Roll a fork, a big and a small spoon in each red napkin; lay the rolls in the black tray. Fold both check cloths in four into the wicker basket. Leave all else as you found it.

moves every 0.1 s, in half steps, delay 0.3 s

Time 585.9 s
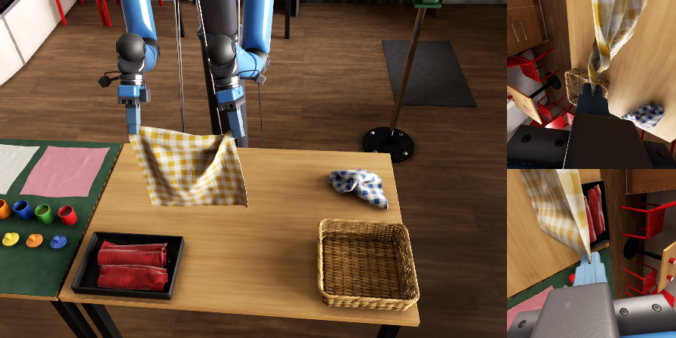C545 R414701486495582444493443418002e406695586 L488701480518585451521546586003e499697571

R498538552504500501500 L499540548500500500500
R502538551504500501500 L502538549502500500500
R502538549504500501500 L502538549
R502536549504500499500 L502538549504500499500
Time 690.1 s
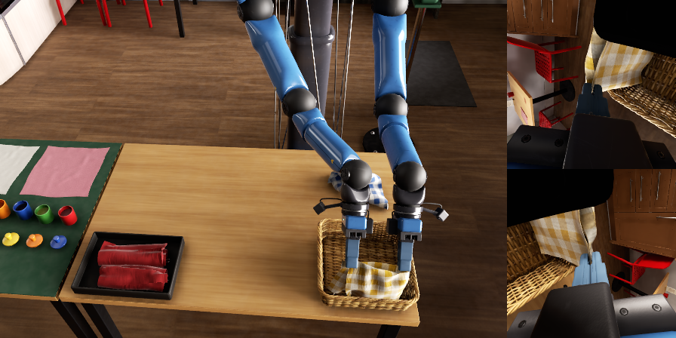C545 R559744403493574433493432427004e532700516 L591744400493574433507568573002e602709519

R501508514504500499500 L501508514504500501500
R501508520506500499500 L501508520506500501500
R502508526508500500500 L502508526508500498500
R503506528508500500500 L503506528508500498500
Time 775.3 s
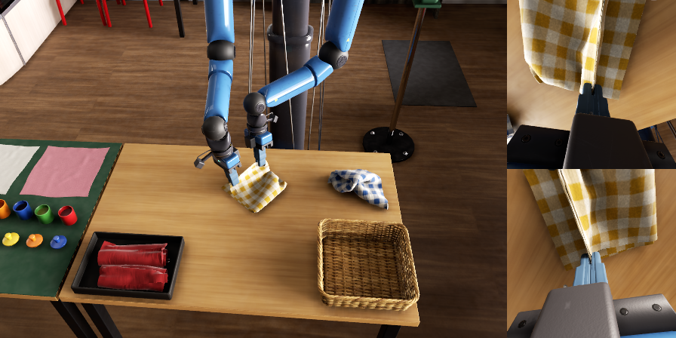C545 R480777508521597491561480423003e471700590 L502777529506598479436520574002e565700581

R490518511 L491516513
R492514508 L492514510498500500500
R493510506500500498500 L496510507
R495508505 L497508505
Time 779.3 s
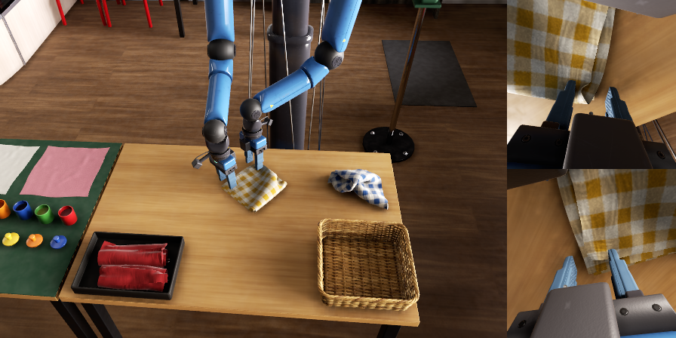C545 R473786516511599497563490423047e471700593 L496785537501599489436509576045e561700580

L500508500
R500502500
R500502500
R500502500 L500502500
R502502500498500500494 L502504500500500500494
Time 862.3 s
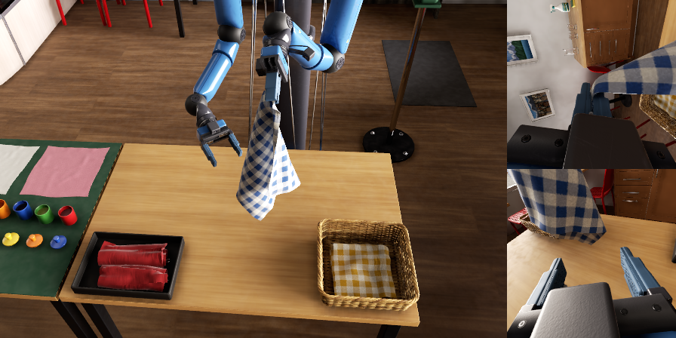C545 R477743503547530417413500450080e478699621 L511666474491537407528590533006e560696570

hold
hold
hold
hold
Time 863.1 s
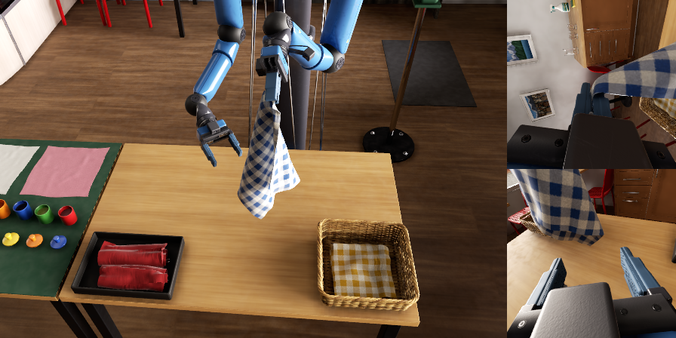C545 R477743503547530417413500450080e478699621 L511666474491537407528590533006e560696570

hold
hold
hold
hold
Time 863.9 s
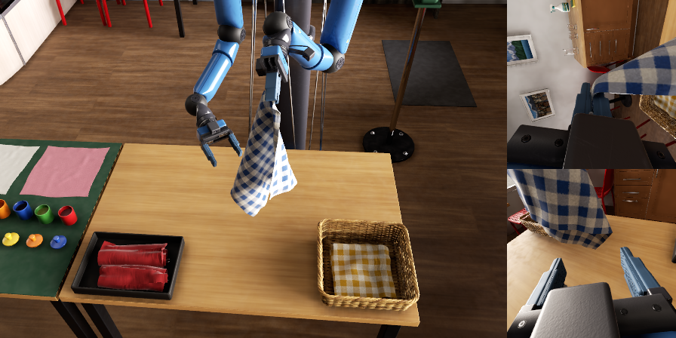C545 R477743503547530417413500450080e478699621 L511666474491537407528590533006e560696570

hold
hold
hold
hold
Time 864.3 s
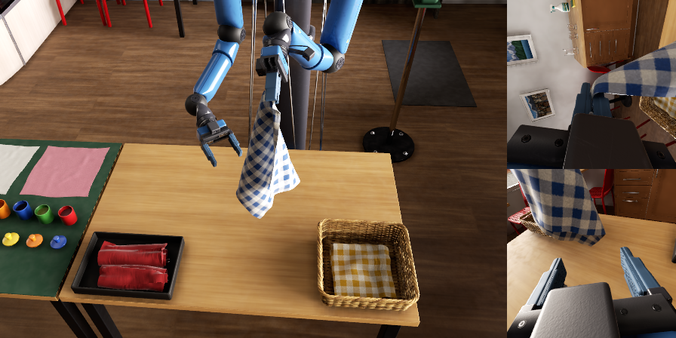C545 R477743503547530417413500450080e478699621 L511666474491537407528590533006e560696570

hold
hold
hold
hold
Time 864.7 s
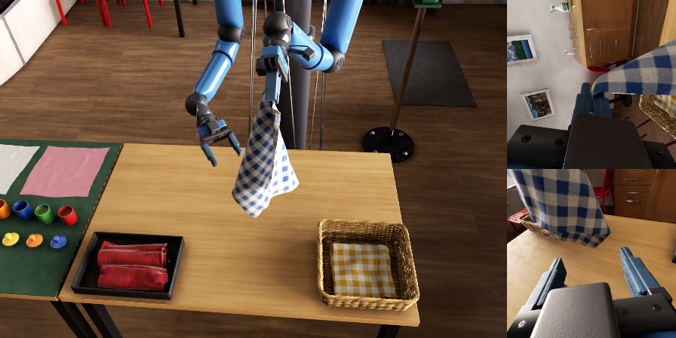C545 R477743503547530417413500450080e478699621 L511666474491537407528590533006e560696570

hold
hold
hold
hold
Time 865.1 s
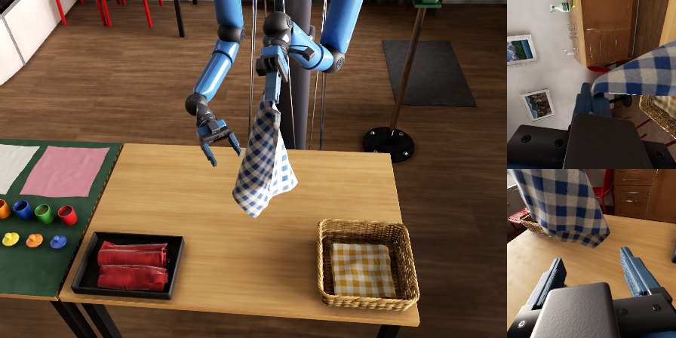C545 R477743503547530417413500450080e478699621 L511666474491537407528590533006e560696570

hold
hold
hold
hold
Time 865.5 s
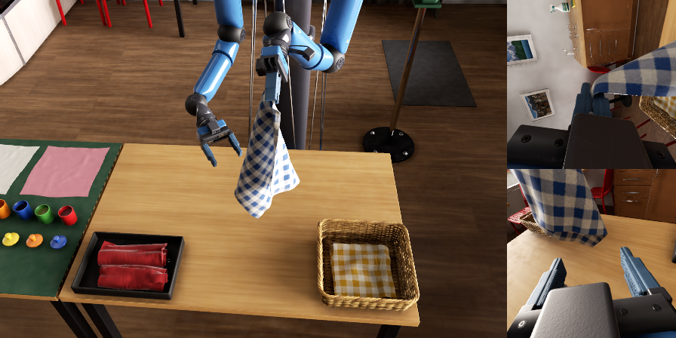C545 R477743503547530417413500450080e478699621 L511666474491537407528590533006e560696570

hold
hold
hold
hold
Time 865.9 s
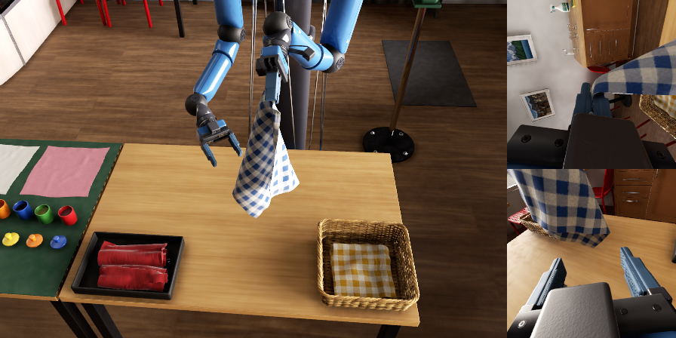C545 R477743503547530417413500450080e478699621 L511666474491537407528590533006e560696570

hold
hold
hold
hold
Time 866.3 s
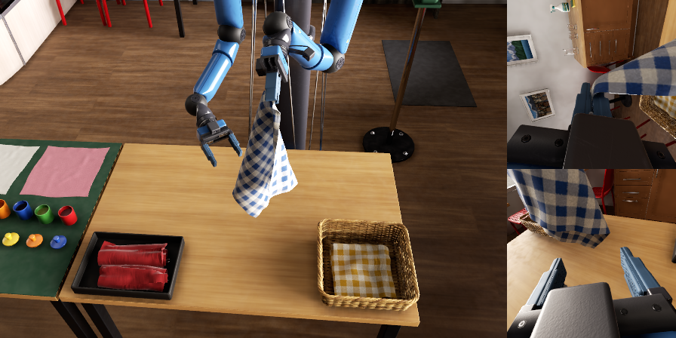C545 R477743503547530417413500450080e478699621 L511666474491537407528590533006e560696570

hold
hold
hold
hold
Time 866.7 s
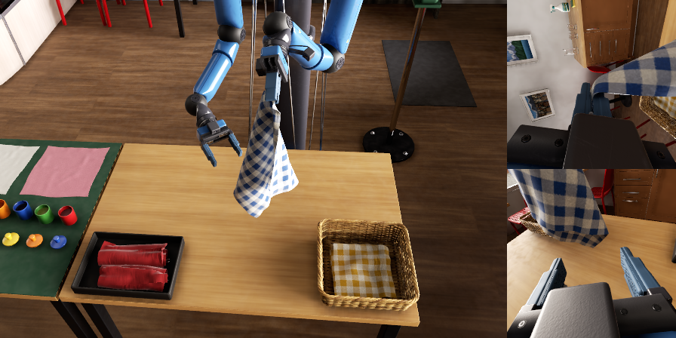C545 R477743503547530417413500450080e478699621 L511666474491537407528590533006e560696570

hold
hold
hold
hold
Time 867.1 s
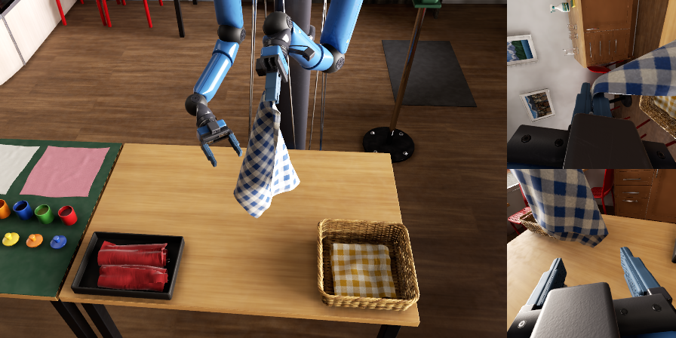C545 R477743503547530417413500450080e478699621 L511666474491537407528590533006e560696570

hold
hold
hold
hold
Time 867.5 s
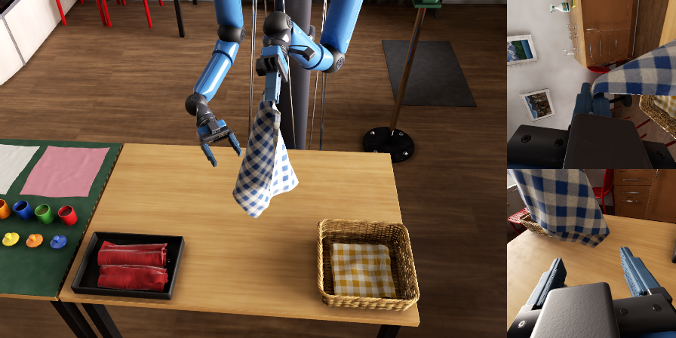C545 R477743503547530417413500450080e478699621 L511666474491537407528590533006e560696570

hold
hold
hold
hold
hold
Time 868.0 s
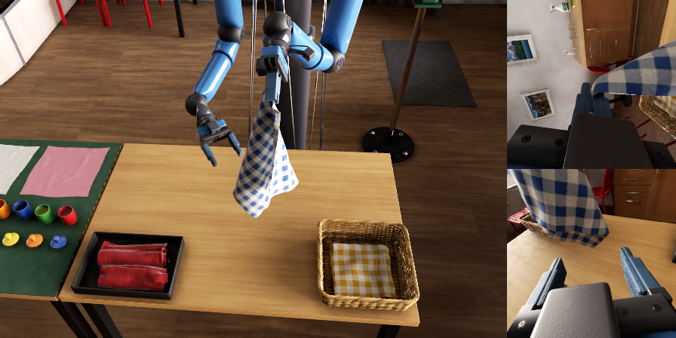C545 R477743503547530417413500450080e478699621 L511666474491537407528590533006e560696570

hold
hold
hold
hold
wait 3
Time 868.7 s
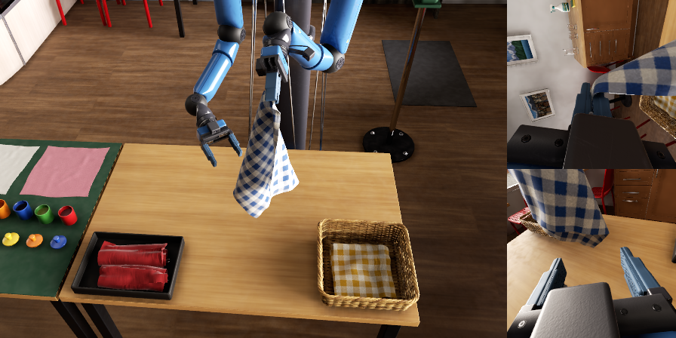C545 R477743503547530417413500450080e478699621 L511666474491537407528590533006e560696570

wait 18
L500500498503496503500
R502498500500502500500 L499500496504492509500
R504498501500504500500 L499500496507490513500
R504500501500506500500 L499502494510488516500
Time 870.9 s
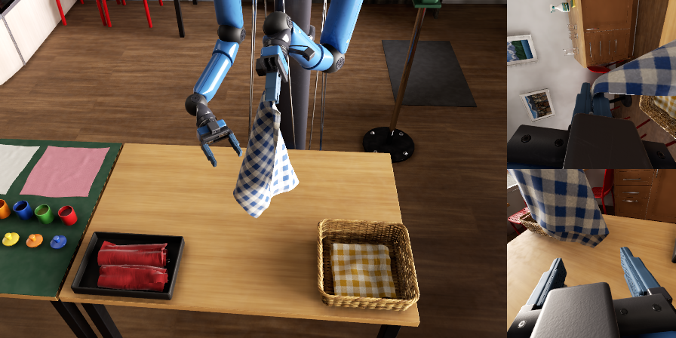C545 R477743503547530417413500450080e478699621 L511666474491537407527590533006e560696570

R504498501500506500500 L501502494511486518500
R504498501500504500500 L501502494511486520500
R504500501500504498500 L499500494511486520500
R504500501500506498500 L499502494512486518500
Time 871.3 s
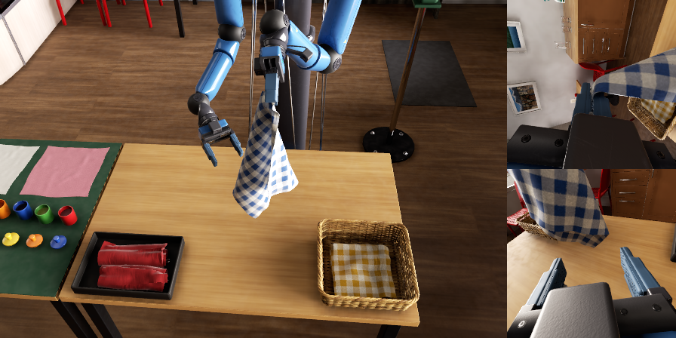C545 R478743503544530415411500454080e479699623 L511667472495543410512590542006e557695567

R504500501500506500500 L500502492512486518500
R504498501498506500500 L500502492511486518500
L501500494511486518500
R504498501500504500500 L501500494511486520500
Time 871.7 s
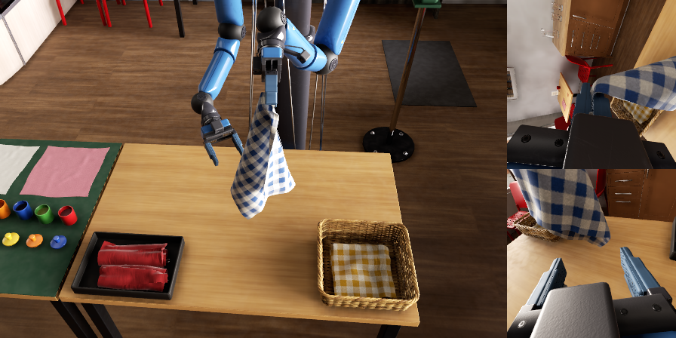C545 R479743503541529414410500457080e479698624 L510667471498550413496587550006e554693563

R504498501500506500500 L499502494511486520500
R504498501500506500500 L499502494511486518500
R504498501500506500500 L501500494511486518500
R504500501500506500500 L501502494511486518500
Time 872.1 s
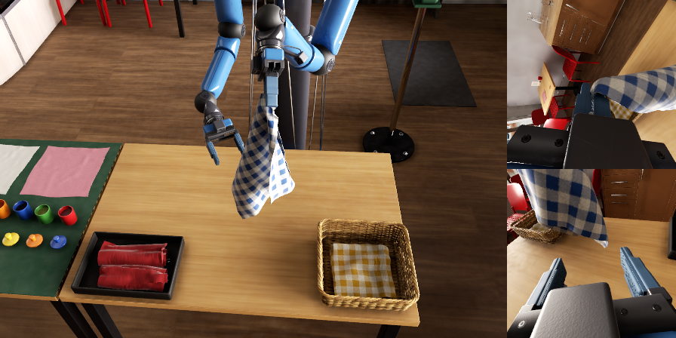C545 R480743503538529412408500461080e478698627 L510667469499557418476579556006e550690558

R504500501500504500500 L501502494511486518500
R504498501500504500500 L499502494511486518500
R502498501498506500500 L498500492511486520500
R504498501498506500500 L501502494511486520500
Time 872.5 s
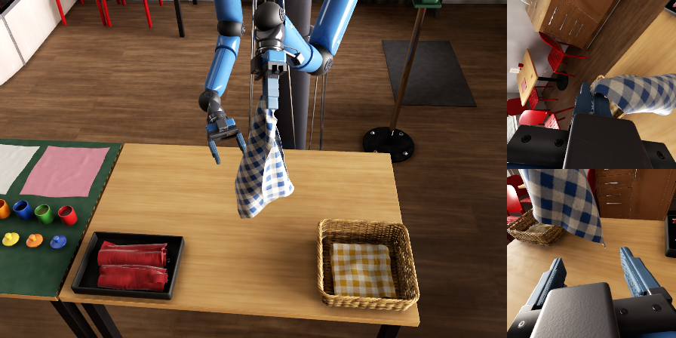C545 R481743503534529411407500464080e478698628 L510668468500563423461571558006e548688555

R504500501500506498500 L501502494511486518500
R504498501500504498500 L499500494511486518500
R504498501500504500500 L501500494511486518500
R504498501500506500500 L501500494511486518500
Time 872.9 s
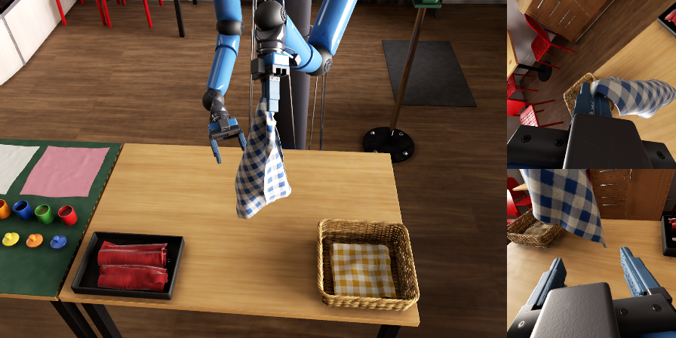C545 R481743503530528409405499468080e477697630 L510668466498570428445559559006e547686551

L499502494511488518500
R502500501500504500500 L499500494510490514500
L501500496507492511500
R502498501500502500500 L500500498504494507500
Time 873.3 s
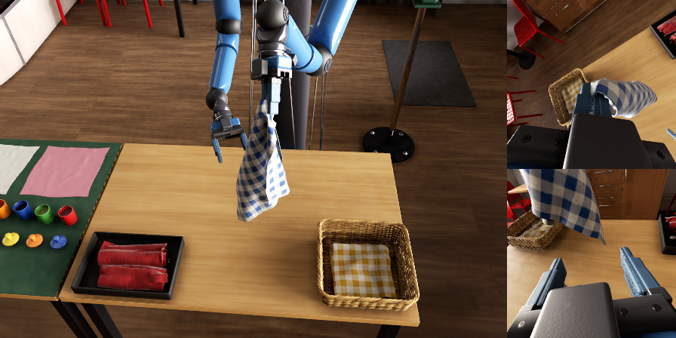C545 R482742503527528408404500472080e476697631 L510669465496575434432546557006e546683547

L500500500
R500500500
hold
hold
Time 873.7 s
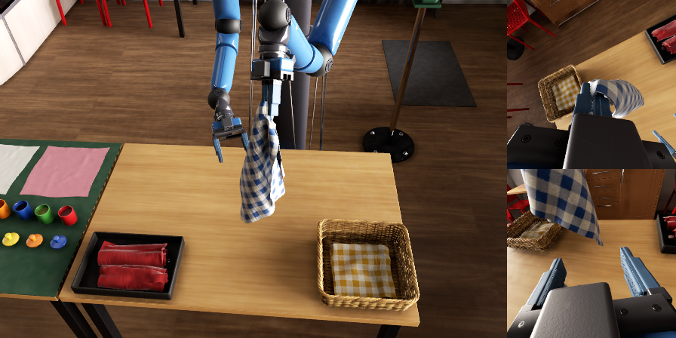C545 R483742503525528407404500474080e475697632 L510669464494578437425538555006e546682544

hold
hold
hold
hold
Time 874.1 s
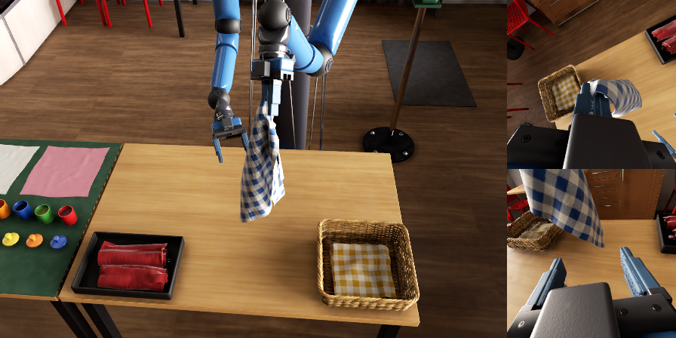C545 R483742503525528407404500474080e475697632 L510669464494578437426538555006e546682544

hold
hold
hold
hold
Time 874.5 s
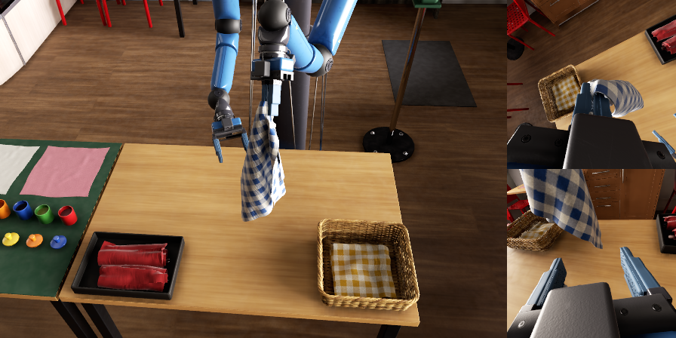C545 R483742503525528407404500474080e475697632 L510669464494578437426538555006e546682544

hold
hold
hold
hold
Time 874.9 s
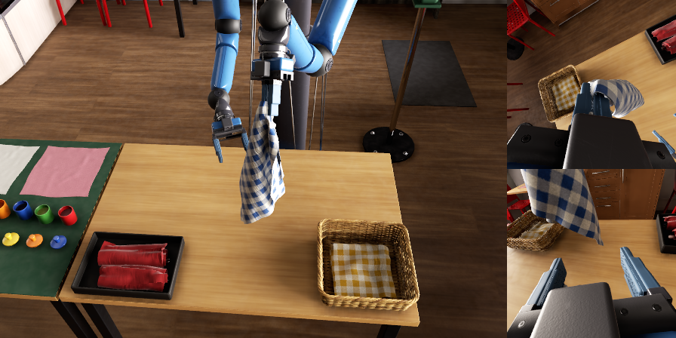C545 R483742503525528407404500474080e475697632 L510669464494578437426538555006e546682544

hold
hold
hold
hold
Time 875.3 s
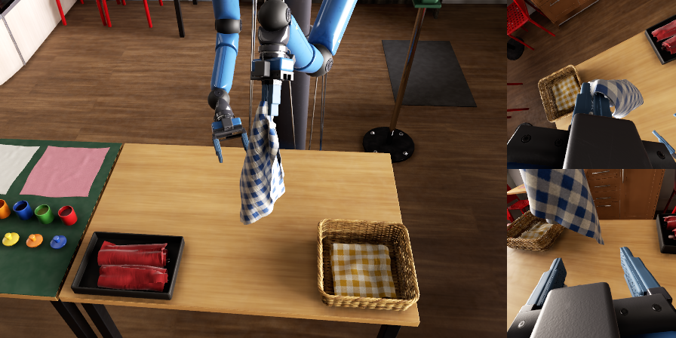C545 R483742503525528407404500474080e475697632 L510669464494578437426538555006e546682544

hold
hold
hold
hold
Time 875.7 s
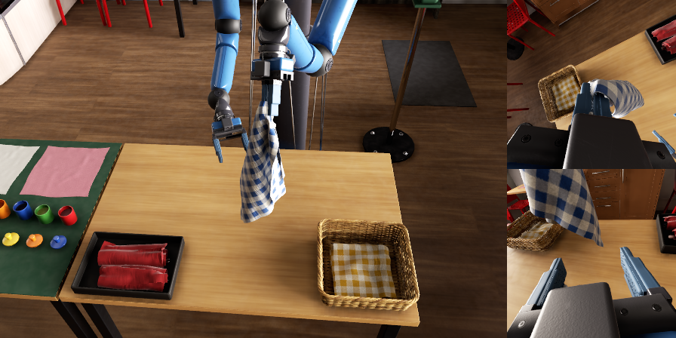C545 R483742503525528407404500474080e475697632 L510669464494578437426538555006e546682544

hold
hold
hold
hold
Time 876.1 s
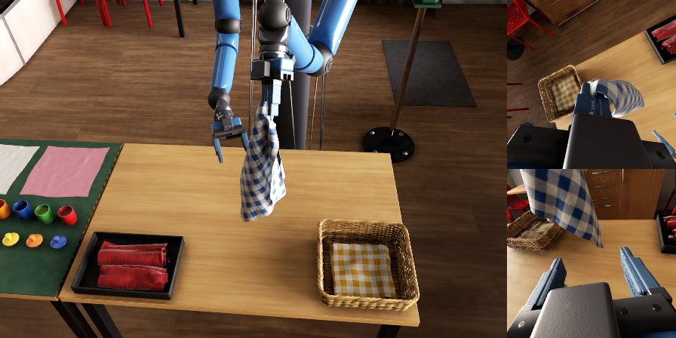C545 R483742503525528407404500474080e475697632 L510669464494578437426538555006e546682544

hold
hold
hold
hold
hold
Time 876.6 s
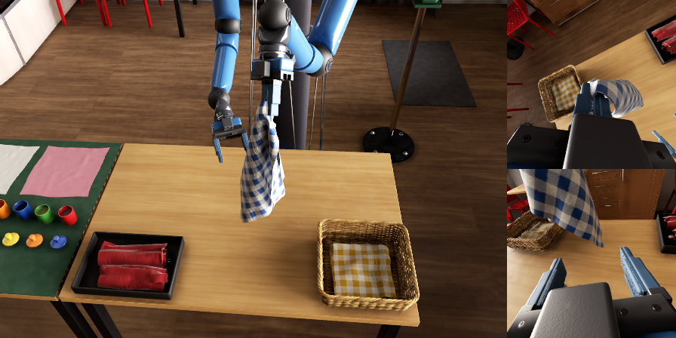C545 R483742503525528407404500474080e475697632 L510669464494578437426538555006e546682544

hold
hold
hold
hold
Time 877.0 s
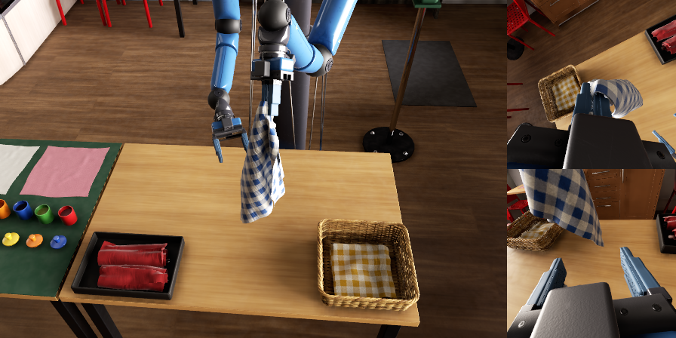C545 R483742503525528407404500474080e475697632 L510669464494578437426538555006e546682544

hold
hold
hold
hold
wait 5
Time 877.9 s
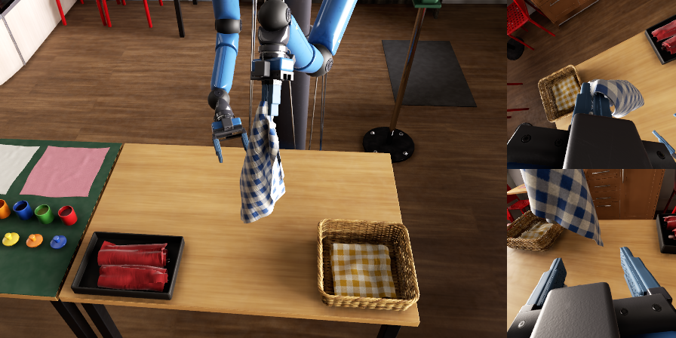C545 R483742503525528407404500474080e475697632 L510669464494578437426538555006e546682544

hold
hold
hold
hold
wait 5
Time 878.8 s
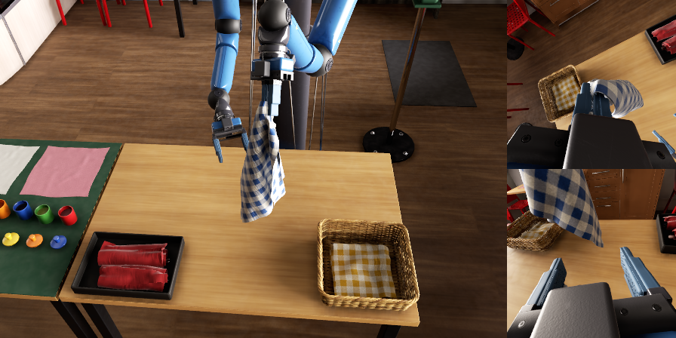C545 R483742503525528407404500474080e475697632 L510669464494578437426538555006e546682544

hold
R504498499498506500500 L494500499500494502500
R508496498498510500500 L485498497500488502500
R512494497498514500500 L477498497500484500500
R514494497496518501500 L470500497500480500500
R516494496496518501500 L468500495500480500500
R516494496498518500497 L470498495500480500500
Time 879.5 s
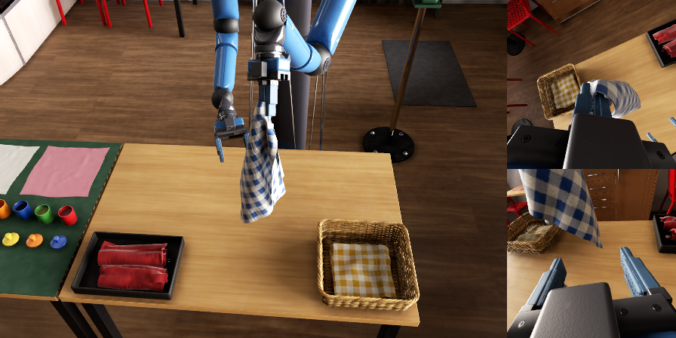C545 R484742503520527406402499479080e474697632 L508669463497578437422538550006e544681544

R516492496498518499497 L472498494500478500500
R516494496498520499500 L470498495500478500500
R515494494498520500500 L470500497500480500500
R515494494498520500500 L470500497500480500500
